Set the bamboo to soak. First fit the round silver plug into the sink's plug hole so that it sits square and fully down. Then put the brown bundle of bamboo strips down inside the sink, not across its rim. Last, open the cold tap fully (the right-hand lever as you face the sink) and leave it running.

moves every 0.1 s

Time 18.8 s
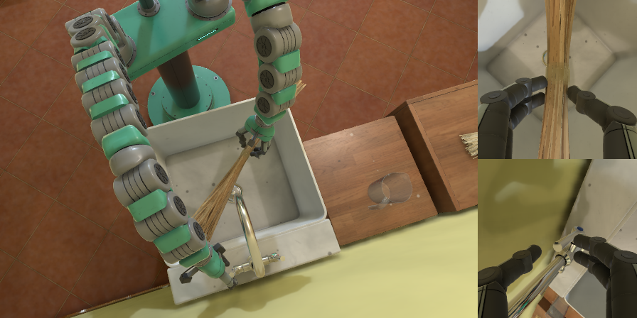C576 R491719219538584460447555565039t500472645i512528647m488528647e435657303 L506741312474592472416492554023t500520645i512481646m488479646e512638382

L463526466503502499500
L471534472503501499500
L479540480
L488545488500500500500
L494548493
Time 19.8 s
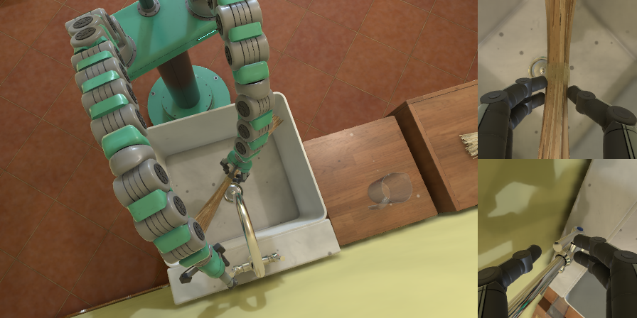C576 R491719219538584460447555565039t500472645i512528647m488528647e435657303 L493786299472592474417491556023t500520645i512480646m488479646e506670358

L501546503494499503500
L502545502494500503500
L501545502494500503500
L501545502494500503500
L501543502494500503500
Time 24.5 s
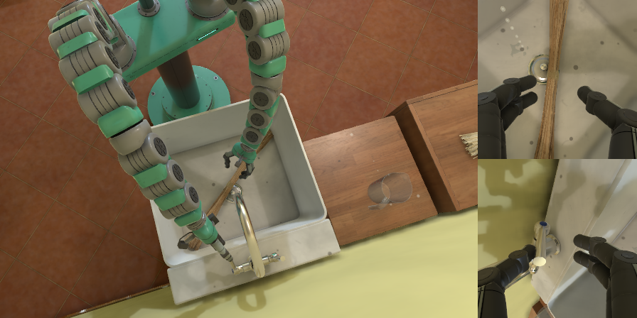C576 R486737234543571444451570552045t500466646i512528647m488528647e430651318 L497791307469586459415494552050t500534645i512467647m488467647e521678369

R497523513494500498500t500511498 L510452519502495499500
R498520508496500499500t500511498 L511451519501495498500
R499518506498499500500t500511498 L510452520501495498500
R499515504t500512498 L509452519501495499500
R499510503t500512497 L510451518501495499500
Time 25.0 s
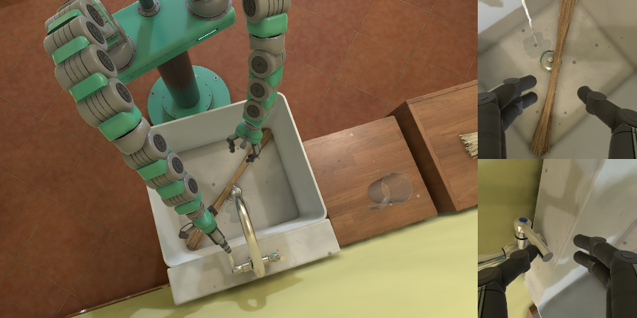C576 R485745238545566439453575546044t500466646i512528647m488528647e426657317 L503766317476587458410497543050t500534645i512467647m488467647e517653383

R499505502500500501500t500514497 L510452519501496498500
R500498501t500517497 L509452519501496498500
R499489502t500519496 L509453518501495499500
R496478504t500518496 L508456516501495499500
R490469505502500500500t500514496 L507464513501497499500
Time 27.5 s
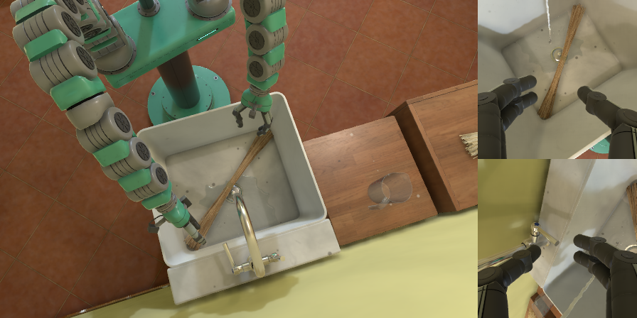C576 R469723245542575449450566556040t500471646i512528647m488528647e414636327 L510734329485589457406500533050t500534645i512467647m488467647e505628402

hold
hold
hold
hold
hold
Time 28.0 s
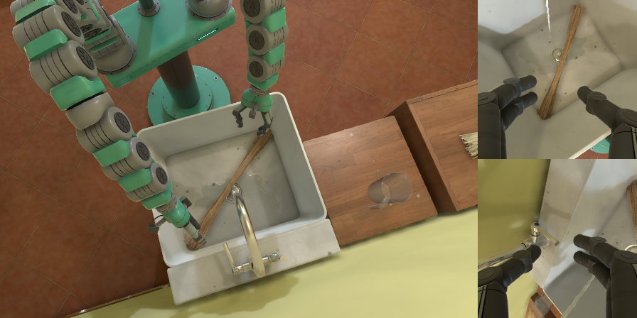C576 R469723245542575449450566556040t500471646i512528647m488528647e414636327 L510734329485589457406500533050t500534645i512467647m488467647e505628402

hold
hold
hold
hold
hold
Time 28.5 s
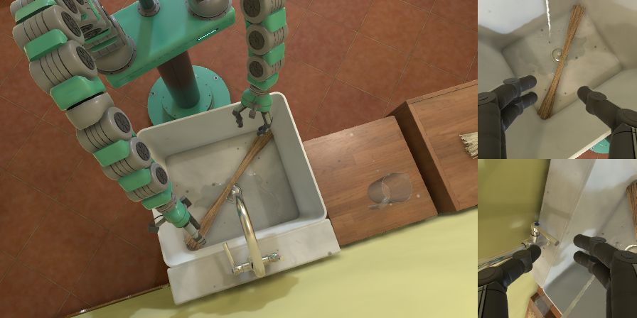C576 R469723245542575449450566556040t500471646i512528647m488528647e414636327 L510734329485589457406500533050t500534645i512467647m488467647e505628402

done
